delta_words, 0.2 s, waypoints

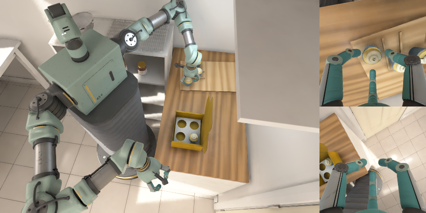R -18 831 123, 37 91 -21, -88 27 -39, 33, tips 0 -25 147, 21 12 147, -22 12 147. L 168 1021 779, 1 99 16, -18 -16 97, 65, tips 0 41 147, 35 -20 146, -35 -20 146. Base. Camera 1099, -2 87 49, 100 2 0

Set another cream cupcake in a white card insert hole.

R right 0 open 1t500500500i500500500m500500500 L down 21 tipaway 0 open 1t500500500i500500500m500500500 B500500500
